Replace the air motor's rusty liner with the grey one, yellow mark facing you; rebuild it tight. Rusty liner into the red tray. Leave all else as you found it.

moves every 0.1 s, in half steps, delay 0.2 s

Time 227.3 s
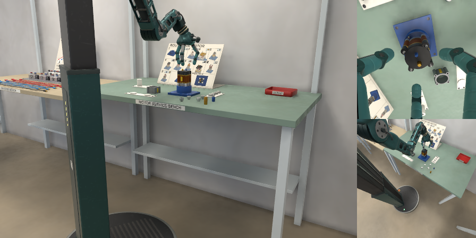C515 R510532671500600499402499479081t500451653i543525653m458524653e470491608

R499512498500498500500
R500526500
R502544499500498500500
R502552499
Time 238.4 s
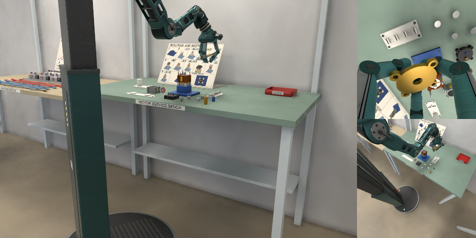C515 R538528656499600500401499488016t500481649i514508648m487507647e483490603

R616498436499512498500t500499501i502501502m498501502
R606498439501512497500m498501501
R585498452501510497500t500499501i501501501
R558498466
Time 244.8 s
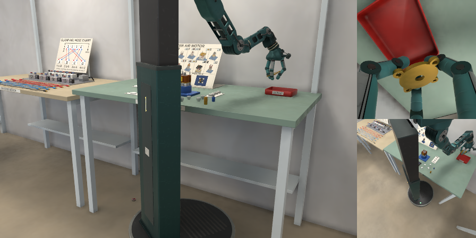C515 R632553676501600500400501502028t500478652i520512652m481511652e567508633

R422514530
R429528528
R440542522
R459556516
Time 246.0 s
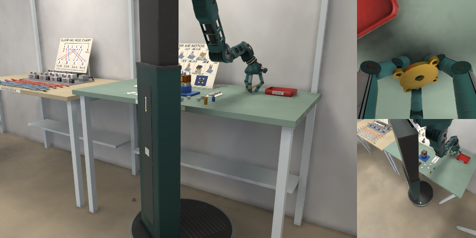C515 R608572685500600500400500502028t500478652i520512652m481511652e551517632

Rt500488500i511506500m489506500
Rt500492500i509505500m492505500
Rt500498500i506504500m494504500
R500502500
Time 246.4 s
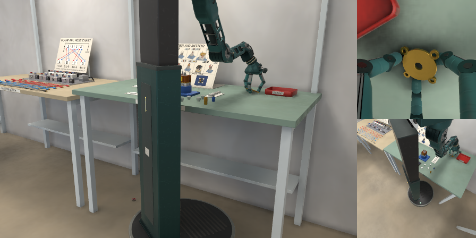C515 R608573685500600500400500503055t500463653i531518652m469518652e551517632

Rt500498500i506503500m494503500
Rt500491500i511506500m489506500
Rt500487499i514508499m486508499
Rt500492499i512507499m488507499
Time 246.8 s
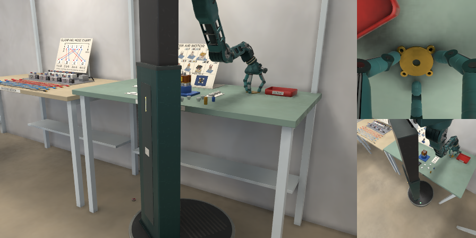C515 R608573685500600500400500503066t500461653i536521652m464521652e551517632

Rt500497500
Ri499499500m496502500
Ri495497501m499500501
Rt500506500i492495501m507496501
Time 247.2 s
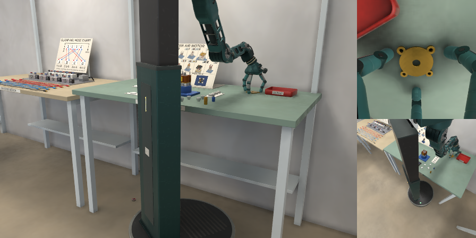C515 R608573685500600500400500503092t500450652i549528651m451528651e551517632

Rt500512498i485491499m518490499
Rt500518496i478487496m526485496
Rt500494501i502501501m500500501
Rt500488502m491505502
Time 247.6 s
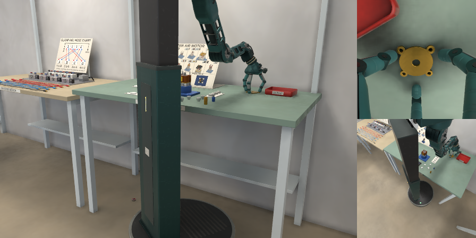C515 R608573685500600500400500502068t500460651i537521651m462522651e551517632

Rt500486502i514508502
Rt500496500m493504500
Ri506503500m495503500
hold
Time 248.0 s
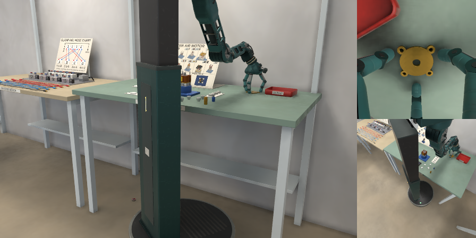C515 R608572685500600500400500503080t500450653i542524653m459524652e551517632

R500494500e499494498
R499478498e499478498
R500460500i499499500m501500500e499462498
R500446500i498499500e500454500
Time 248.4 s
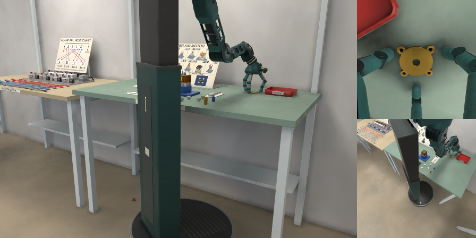C515 R608572685500600500400500502086t500451653i545526653m456526652e551517632

R500444500i497498500m502499500e500454500
R500448500i498499500e500454500
R500454500e500454500
R500456500e500454500
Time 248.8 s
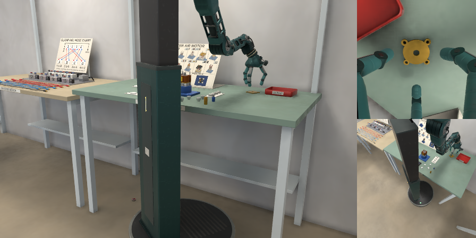C515 R608562685500600500400500502084t500451652i544525653m456525652e551509632

R500458500e500454500
R500466500e500454500
R500480500e500468500
hold
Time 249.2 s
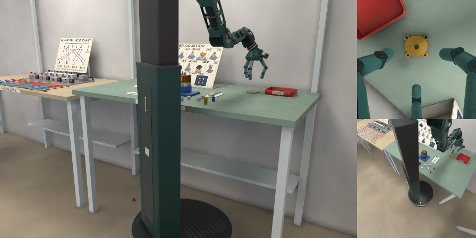C515 R608553685500600500400500502083t500451652i543525653m457525652e551499632

hold
R497488497500494500500t500499500i501500500m499500500
R489472493500488500500
R478446484500478500500
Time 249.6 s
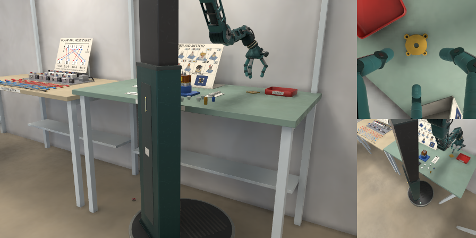C515 R608551685500600500400500503083t500451652i543525653m457525652e551495632

R467424477500468500500
R459404472501458502500
R454394469501452502500
R456398468499454503500
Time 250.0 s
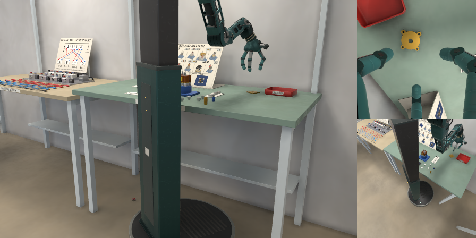C515 R603538681501600500401501484084t500450652i544525653m457525652e548498628

R461410473498460501500
R473436482498470501500
R482458489499480503500
R492480494
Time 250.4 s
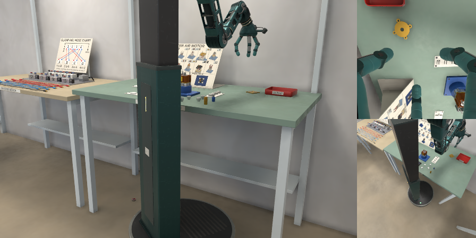C515 R594519675501600500410501456084t500450652i544525653m457525652e546500625

hold
hold
hold
R487502506500498500500
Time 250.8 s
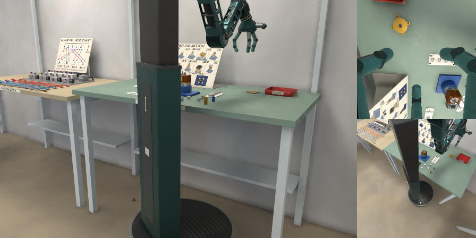C515 R593515674500600500413500450084t500450652i544525653m457525652e546500626

R469502515500496500500
R439504531500490500500
R413506542500486500500
R391510551500482500500
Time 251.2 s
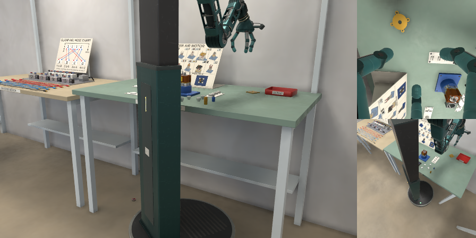C515 R589515676500600500414500449084t500450652i544525653m457525652e545500626

R379510553500480500500
R371510549500480500500
R369508544501480502500
R367508538501480502500
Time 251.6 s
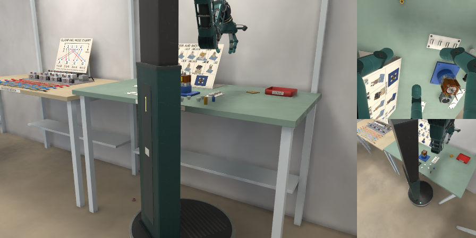C515 R566517687500600500422500438084t500450652i544525653m457525652e536502628

R366508534501480502500
R365508526501480502500
R365506520501480502500
R362506510500480500500
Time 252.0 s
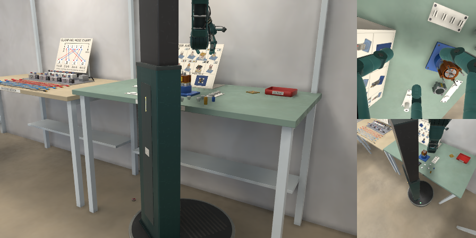C515 R539519694500600500431500428084t500450652i544525653m457525652e525502629

R362506504501480502500
R361504496501480502500
R363504489501480502500
R365502480501480502500
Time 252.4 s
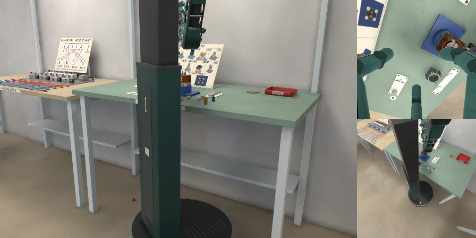C515 R510520696500600500442500419084t500450652i544525653m457525652e515501630

R367502473499482503500
R368500466498482501500
R368502458500482500500
R372500450501484502500
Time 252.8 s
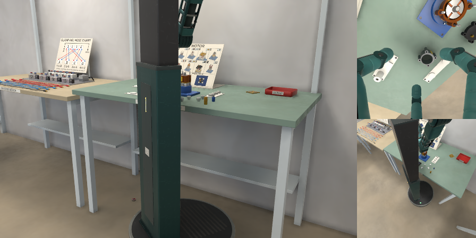C515 R483521691500600500453500411084t500450652i544525653m457525652e504500629

R374500445499484503500
R378498438499484503500
R378498433501484502500
R383498427500486500500
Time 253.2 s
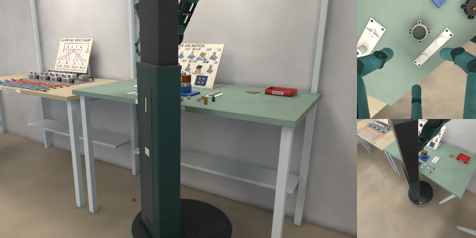C515 R456521681500600500464500407084t500450652i544525653m457525652e492498625

R387496426500488500500
R396496427499488503500
R410496433499490503500
R435498450498492501500
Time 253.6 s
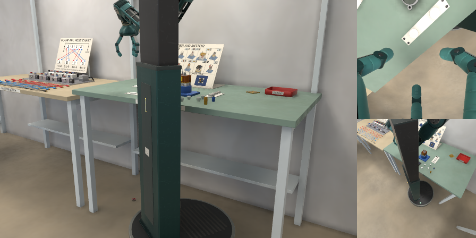C515 R435521668501600500473501404084t500450652i544525653m457525652e480494620

R460498469
R481500487
R495500497501498502500
hold
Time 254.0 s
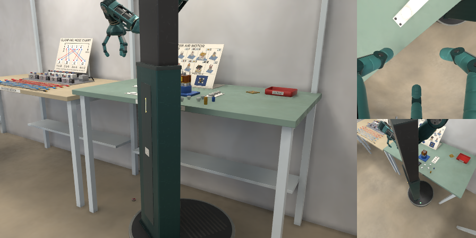C515 R420520657501600500478500402084t500450652i544525653m457525652e472490616

R502500499
hold
B494500500
B484500500
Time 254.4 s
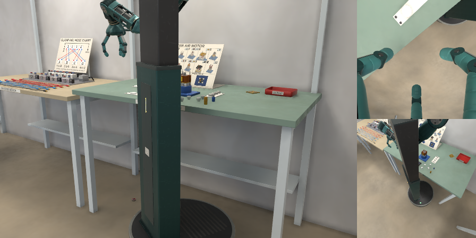C515 R420520657500600500479500402084t500450652i544525653m457525652e472490616

B471500500
B459500500
B449500499
B441500499
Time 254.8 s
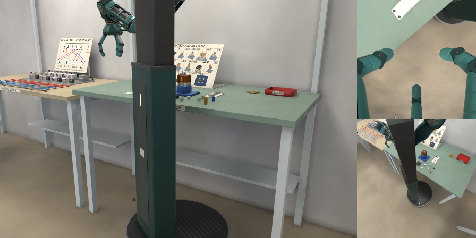C515 R416520655499600500479500402084t500450652i544525653m457525652e467490613

B435500499
B432500499
B430500499
B431500499
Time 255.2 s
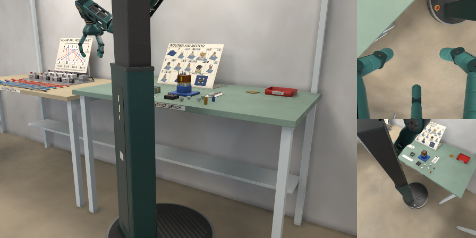C515 R391520643500600500479500402084t500450652i544525653m457525652e446490603

B433500499
B439500499
B447500499
B456500499
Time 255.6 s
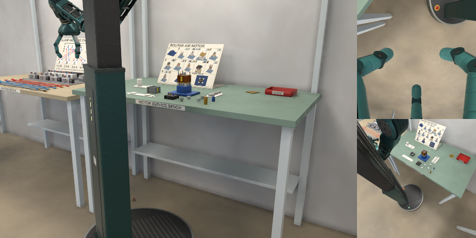C515 R366520631500600500478500402084t500450652i544525653m457525652e421490591

B467500500
B478500500
hold
hold
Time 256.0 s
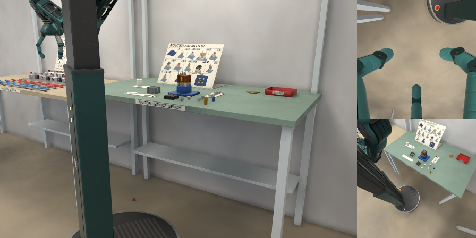C515 R351520623500600500478500402084t500450652i544525653m457525652e404490583

hold
hold
hold
hold
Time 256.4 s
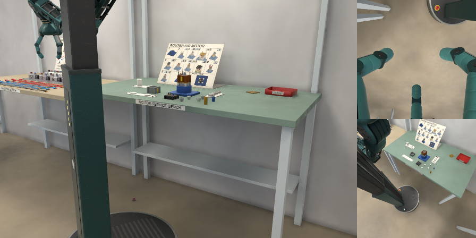C515 R351520623500600500478500402084t500450652i544525653m457525652e402490582

R505502509500502500500
R519502525500506500500
R542504551500514500500
R560504573500518500500
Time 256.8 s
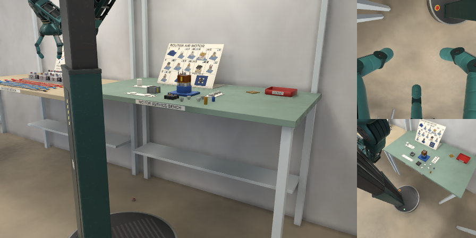C515 R351521624500600500477500403084t500450652i544525653m457525652e402490582

R574506589500524500500
R583508597500528500500
R591510596500530500500
R596510592502532499500
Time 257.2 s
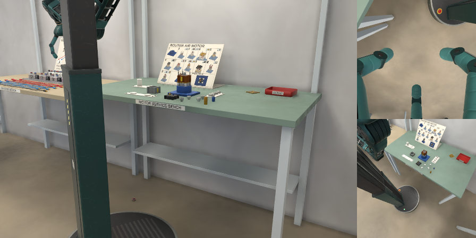C515 R364522640500600500464500407084t500450652i544525653m457525652e407491588

R603508586502532499500
R606508583502534499500
R610510577499536498500
R613510572499536498500
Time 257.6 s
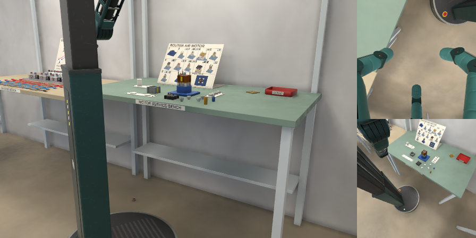C515 R384523658499600500444500417084t500450652i544525653m457525652e414491598

R616508562502538499500
R621508554502540499500
R625508545500540500500
R628508537499540498500
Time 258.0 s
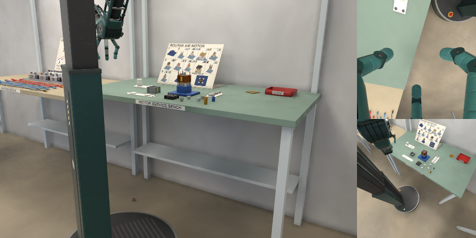C515 R407525673500600500424500435084t500450652i544525653m457525652e424490606

R630508528501542497500
R631508519501542497500
R632508509502542499500
R632508498500542500500
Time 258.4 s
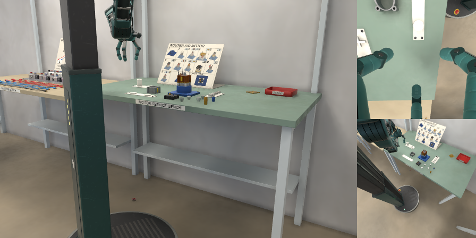C515 R433527680500600500408500460084t500450652i544525653m457525652e434489612

R633508489500542500500
R633506481499542498500
R630506473499542498500
R628506468499542498500
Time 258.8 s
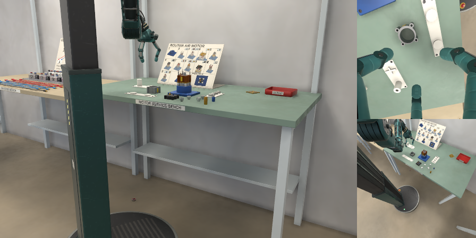C515 R457529680499600500401499485084t500450652i544525653m457525652e446490614

R626506462499542498500
R626506454499540498500
R624506448500538500500
R620504443500538500500
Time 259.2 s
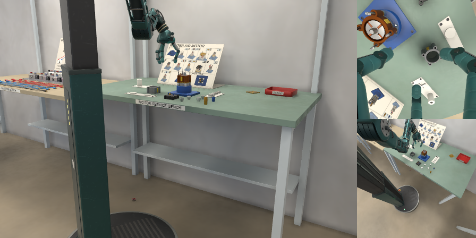C515 R487530672500600500402500519084t500450652i544525653m457525652e459491613

R608504445499534498500
R593504450499530498500
R568502463499522498500
R542500475499514498500
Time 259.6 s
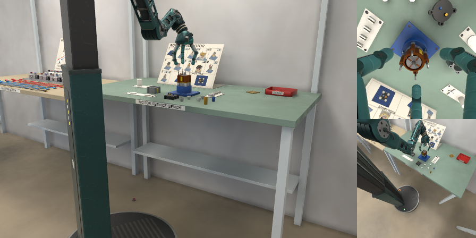C515 R510531661500600500410500543084t500450652i544525653m457525652e470491610

R518500490
hold
R500500500500500500500
hold
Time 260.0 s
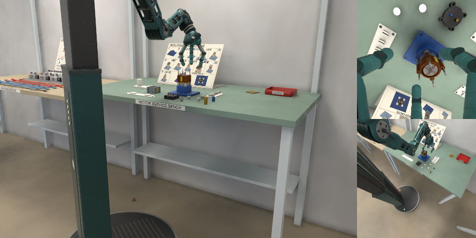C515 R518532657500600500414500550084t500450652i544525653m457525652e475491608

R500500500500498500500
R496502508500488500500
R489504518500474500500
R478508535500448500500
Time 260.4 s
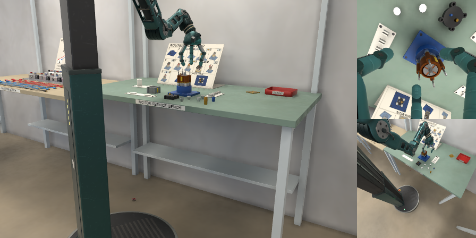C515 R518532657500600500413500549084t500450652i544525653m457525652e475491608

R470514548500426500500
R466522556500412500500
R468532555502414499500
R479556537502442499500
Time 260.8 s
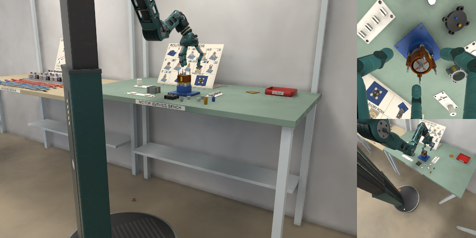C515 R514534665500600499401500511084t500450652i544525653m457525652e472492608

R490578514
R498570501
R502546499t500503500i498499500m502499500
R502522499t500508500i493496500m507496500
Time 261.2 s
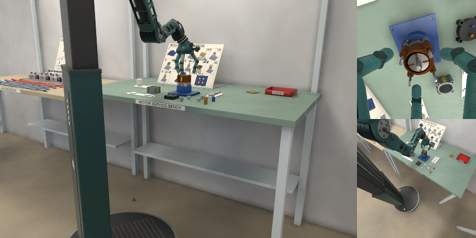C515 R510544671500600499403500478084t500450652i544525653m457525652e469494606

R499512498t500512500i490494500m510494500
Rt500512500i490494500m510494500
Rt500512500i489494500m510494500
R500500500t500503499i497498499m503498499
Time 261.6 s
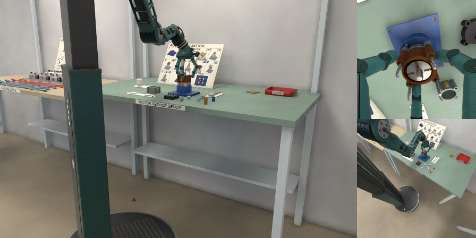C515 R510550671500600500402500478066t500459653i536521653m464521653e469494605

Rt500509496i490494496m510494496
Rt500516494i482490493m518490493
Rt500518494i482489493m518489493
Rt500520495i481489494m518489494
hold
